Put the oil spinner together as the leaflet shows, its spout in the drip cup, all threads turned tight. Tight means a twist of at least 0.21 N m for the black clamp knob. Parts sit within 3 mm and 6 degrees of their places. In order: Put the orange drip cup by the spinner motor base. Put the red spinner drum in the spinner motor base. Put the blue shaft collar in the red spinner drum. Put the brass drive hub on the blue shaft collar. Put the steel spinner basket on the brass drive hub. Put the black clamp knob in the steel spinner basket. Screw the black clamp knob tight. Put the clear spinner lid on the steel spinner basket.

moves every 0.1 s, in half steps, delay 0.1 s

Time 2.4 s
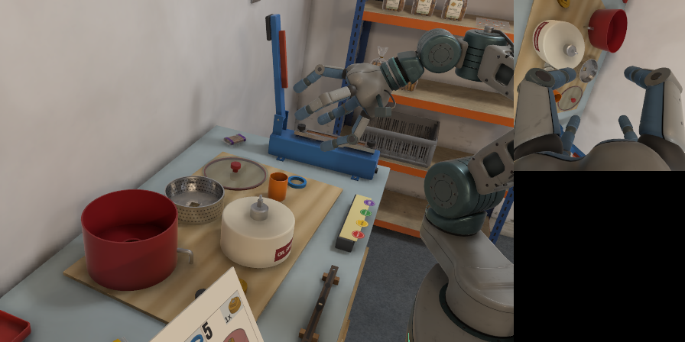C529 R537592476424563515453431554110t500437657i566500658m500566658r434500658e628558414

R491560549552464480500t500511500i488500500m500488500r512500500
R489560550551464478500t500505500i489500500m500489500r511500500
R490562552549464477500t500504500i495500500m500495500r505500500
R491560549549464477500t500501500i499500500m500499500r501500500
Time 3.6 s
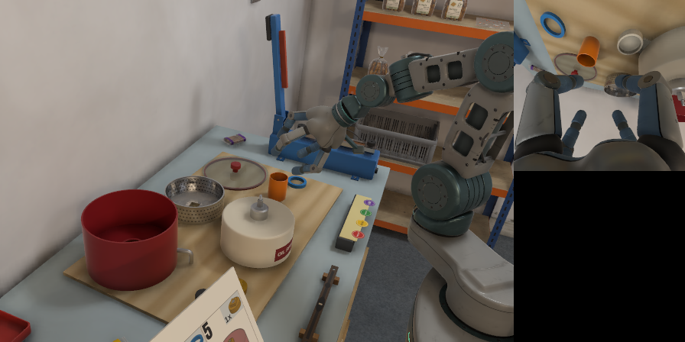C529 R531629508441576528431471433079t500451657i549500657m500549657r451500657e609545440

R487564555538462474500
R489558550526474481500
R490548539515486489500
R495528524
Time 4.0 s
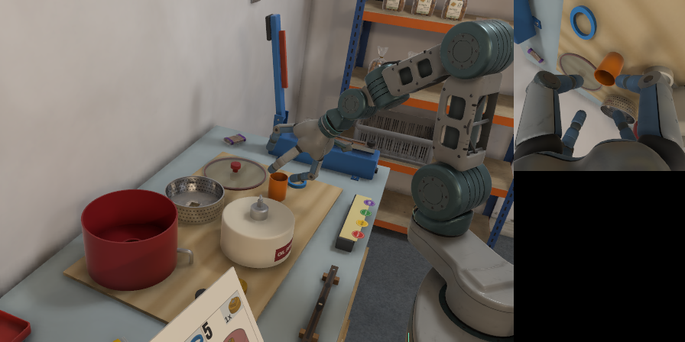C529 R529642519446578532447498415079t500451657i549500657m500549657r451500657e600545454

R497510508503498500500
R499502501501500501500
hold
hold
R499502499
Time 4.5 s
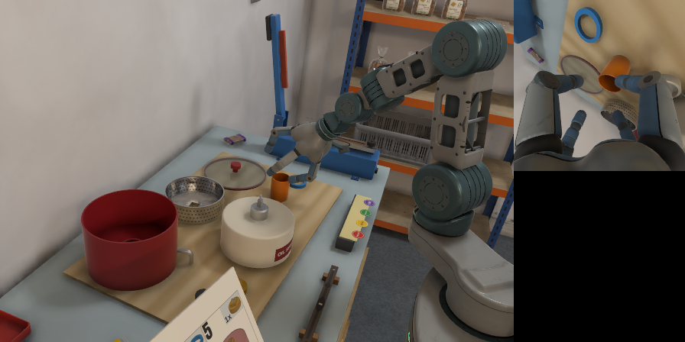C529 R529644521446578533448500415079t500451657i549500657m500549657r451500657e597546459

Ri502500501
R503514497
R509534498
R509548498
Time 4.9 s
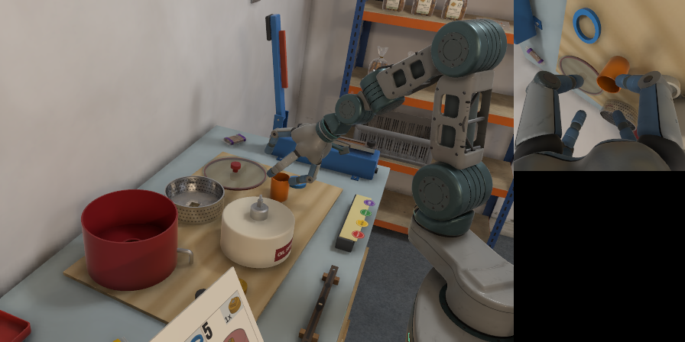C529 R529645521446578533448500415079t500451657i550500658m500549657r451500657e597546459

R507550499
R503548497
R499536501
R501518499i501500499
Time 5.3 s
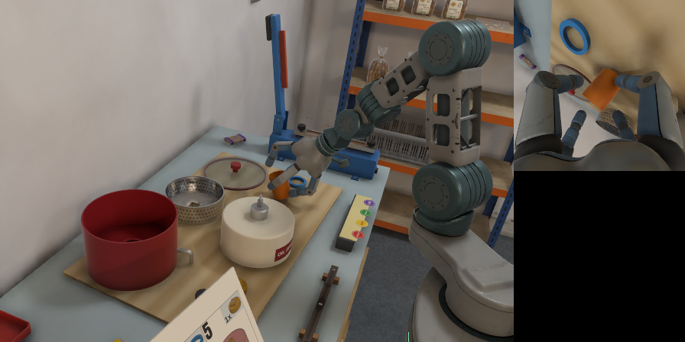C529 R530655521446578533448500415079t500451657i550500658m500549657r451500657e594548465

R501508499i500500499
hold
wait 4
R500504500
hold
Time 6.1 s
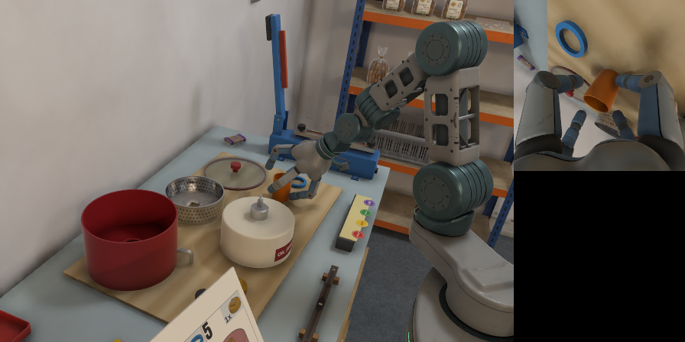C529 R530656520446578533448500415079t500451657i550500657m500549657r451500657e593548466

hold
hold
Rt500513501m500493501
Rt500512501m500495502
Rt500513500m500495502
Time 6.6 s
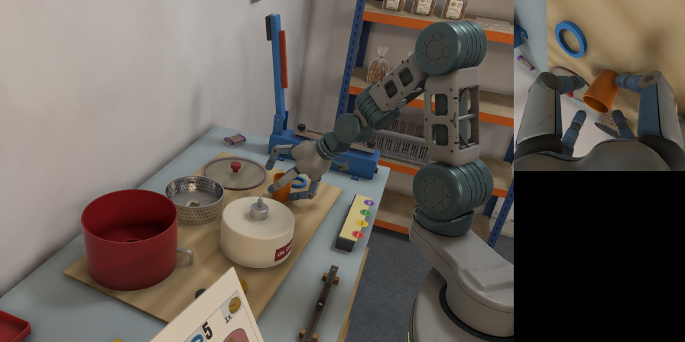C529 R530656520446578533448500415070t500458658i550500657m500546658r451500657e593549467

Rm500495502
Rm500494501
Rt500502500m500492500
Rm500491499
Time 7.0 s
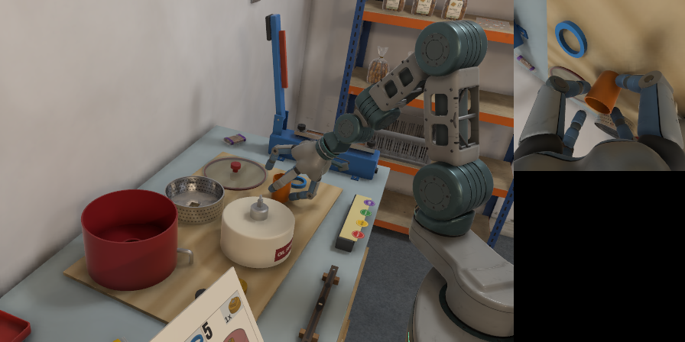C529 R530656520446578533448500415055t500467657i550500657m500540660r451500657e593549467

Rm500491499
Rm500491499
Rm500492499
Rm500492499
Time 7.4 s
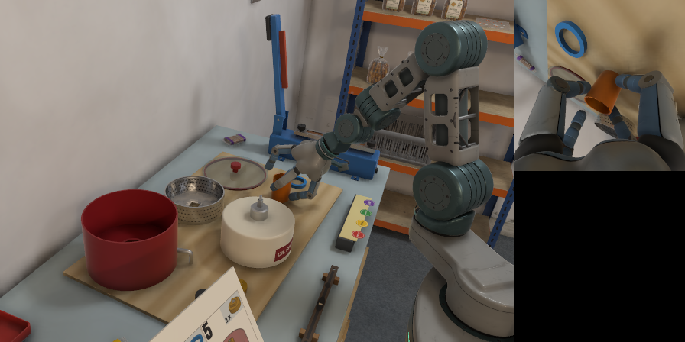C529 R530656520446578533448500415046t500467658i550500657m500531659r451500657e593549467

Rt500502499m500491498
Rt500503499
R500492500t500505498
R499472499500498500500t500507498
R499454496500490500500t500508497
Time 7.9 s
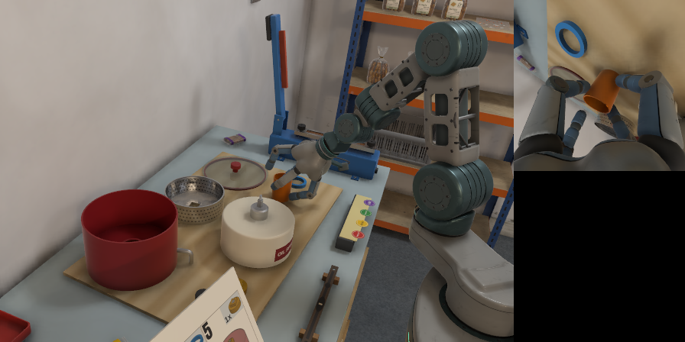C529 R530656520446578533448500415044t500466658i550500657m500529659r451500657e593548466

R499446490497478497500
R498450483497468494500
R496456474497464494500
R495466464497462494500
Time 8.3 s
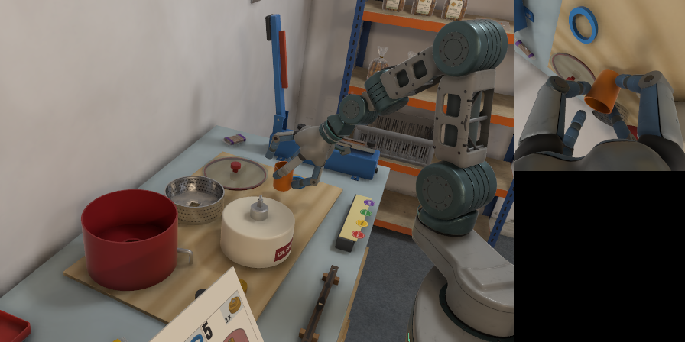C529 R530645518444579525460500408044t500468657i550500657m500530660r451500657e600546461

R495474459497462494500
R494484454497462494500
R492492450499462493500
R492502450500462494500
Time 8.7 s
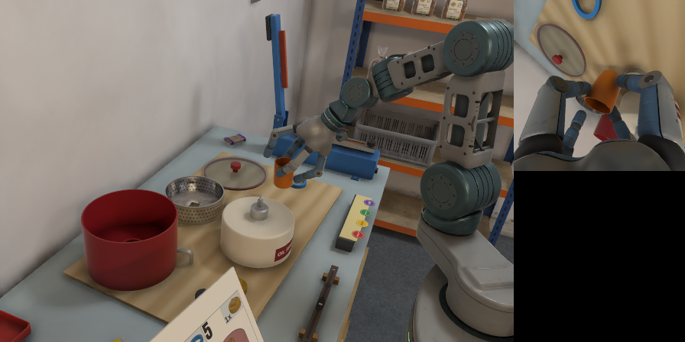C529 R529639509443582508486500401044t500468657i550500657m500530660r451500657e603546460

R494510452500462494500
R494522457499462493500
R493534466499462493500
R494542476500468494500
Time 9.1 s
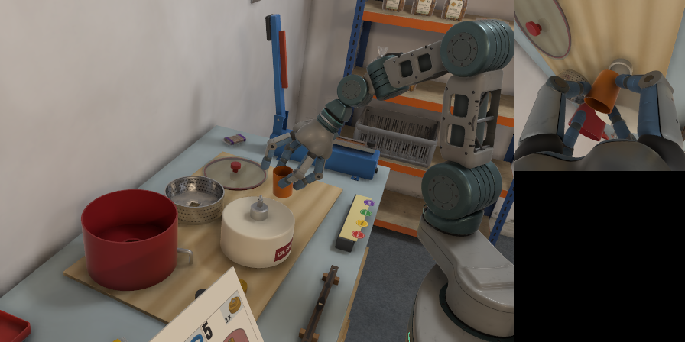C529 R528640499447585493514500401044t500468657i550500657m500530660r451500657e602546462

R498548486500478497500
R500538494501488499500
R500520500500494500500
hold
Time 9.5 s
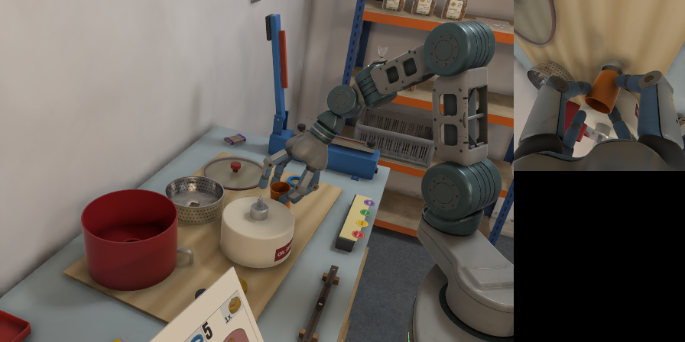C529 R527649495452586484531500405044t500468657i550500657m500530660r451500657e597549468

hold
hold
R496512498497502497500
R492520500495500494500
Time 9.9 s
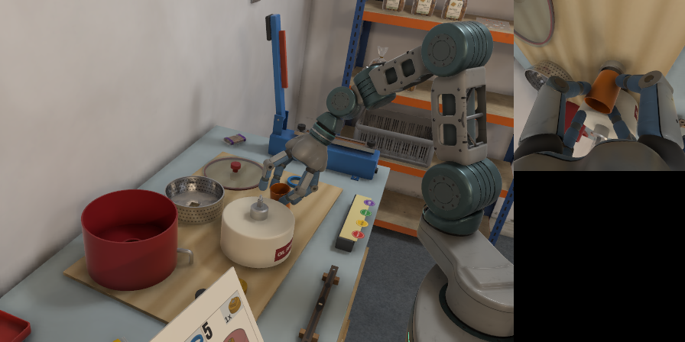C529 R527649495452586483532500405044t500468657i550500657m500530660r451500657e597549469

R490520498
R494514500
R499508499500500503500
R501506501497500508500
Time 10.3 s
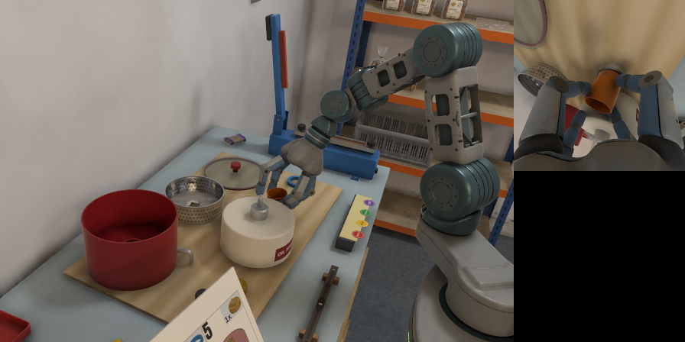C529 R526653495454587481532497405044t500468657i550500657m500530660r451500657e594550471

R507508502495502515500
R513510505495502518500
R511510503495500515500
R508508503497500511500
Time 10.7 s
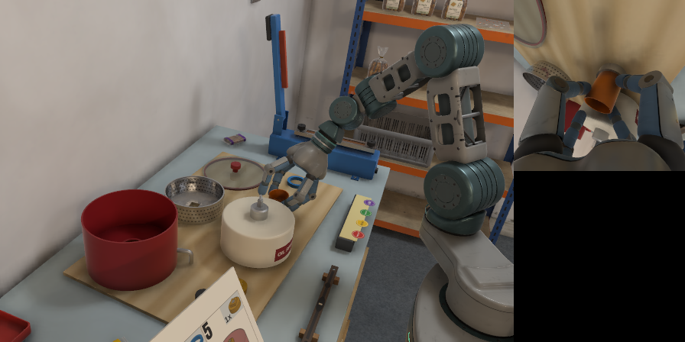C529 R527654495445581479532497405044t500468657i550500657m500530660r451500657e596552475

hold
hold
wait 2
Rt500500501m500494498
R500502500t500500501m500498499
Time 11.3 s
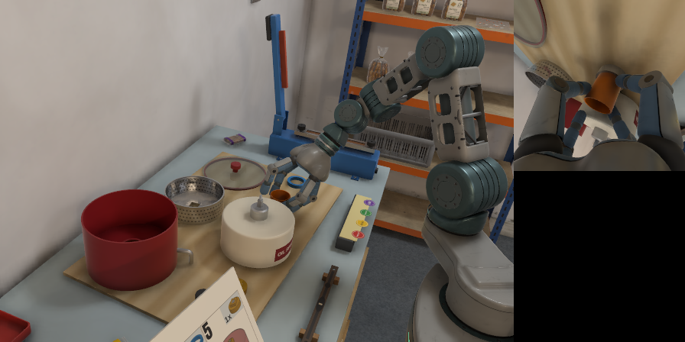C529 R527654495442579478532497405044t500468657i550500657m500530660r451500657e597553477

R500500500t500499500i501500500m500501500r499500500
R499496501t500498499i504500500m500504500r496500500
R497474500499502499500t500496499i506500500m500505500r494500500
R499448499497506497500t500486500i508500500m500519498r492500500
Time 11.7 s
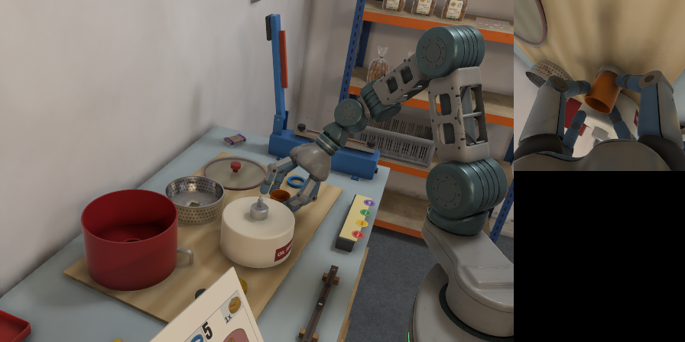C529 R527654496442579478532497405047t500466657i551500657m500532660r450500657e598552477

R500420500495514491500i503500500m500517498r497500500
R499402499491520487500i498500500m500512498r502500500
R490396492490526483500i494500500m500504498r506500500
R481400488490530483500i492500500m500500499r507500500
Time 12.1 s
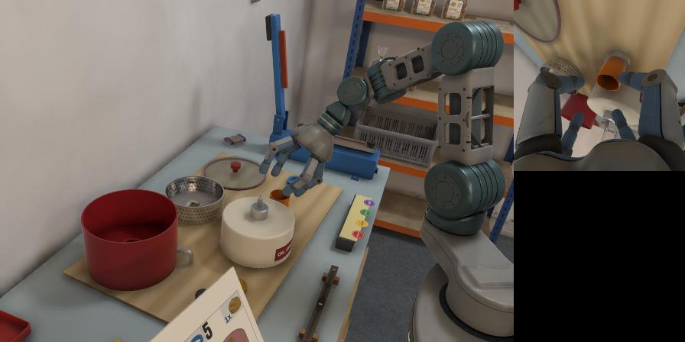C529 R527638496445581480523492403077t500453657i556500657m500549658r445500657e602548467

R459414475490530483500
R437432463490530483500
R419458452490532483500
R409482447490532483500
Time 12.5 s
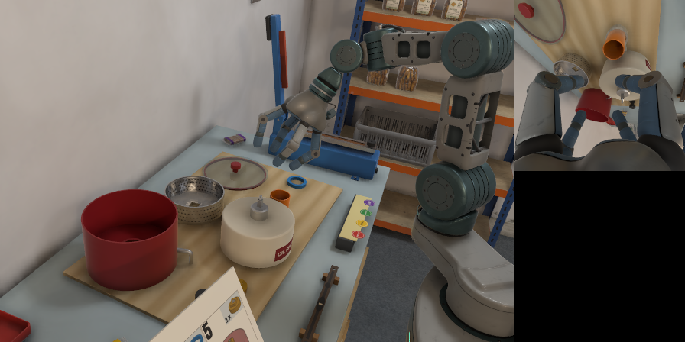C529 R520620491452587486499483401078t500452657i549500657m500549657r451500657e600545456

R408500446491532484500
R408512446492534485500
R409520445495534486500
R409524445495534486500
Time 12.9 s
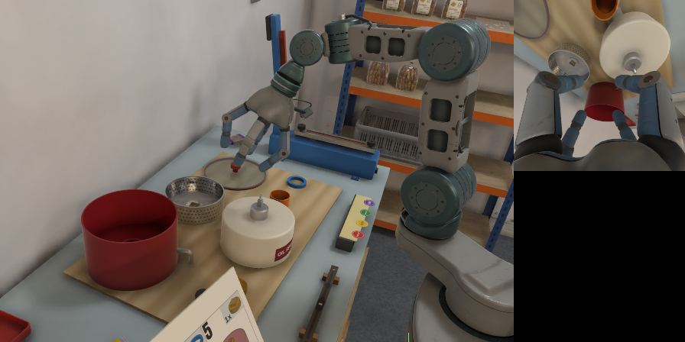C529 R501618480460591490473478406078t500452657i548500657m500549657r451500657e587546452

R411528446496534487500
R409528447496536487500
R411526446496536487500
R411526446498536489500
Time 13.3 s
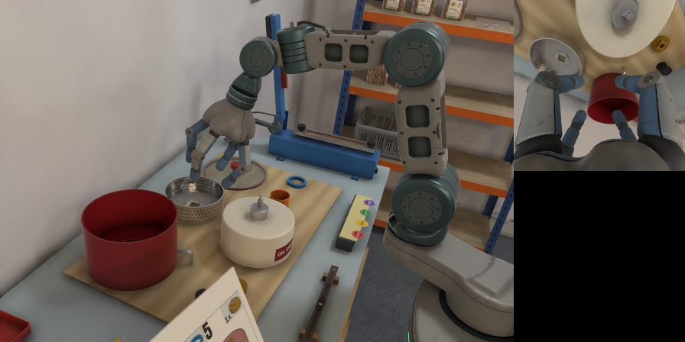C529 R483623469468595496449479417078t500452657i548500657m500549657r451500657e569548447

R412528448499534490500
R411528446499534490500
R409528447500532492500
R413526449502526493500
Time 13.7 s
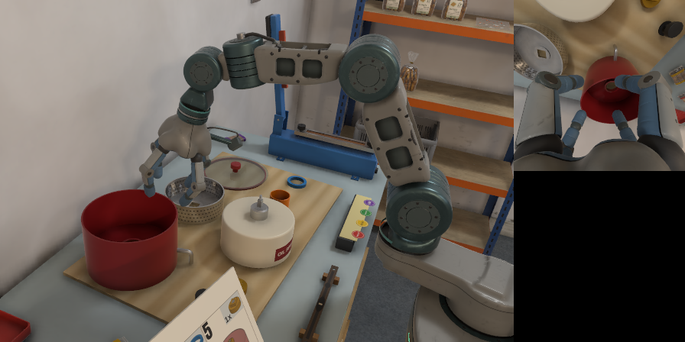C529 R464629458477597501427483433078t500452657i548500657m500549657r451500657e548555441

R428522457502516496500
R448518469501508499500
R472510485
R490504495
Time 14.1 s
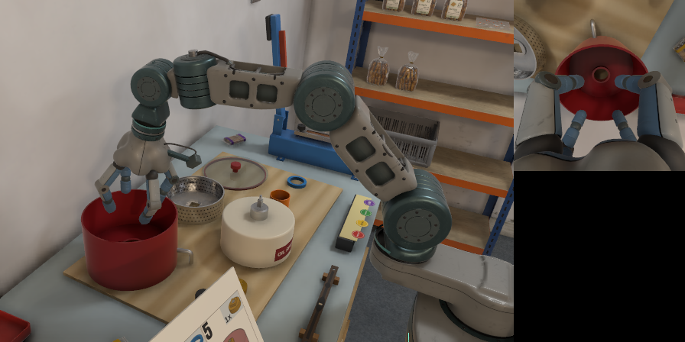C529 R449633449482598504418487444078t500452657i548500657m500549657r451500657e532565434

hold
hold
hold
R501522501t500487500i512500500m500512500r488500500
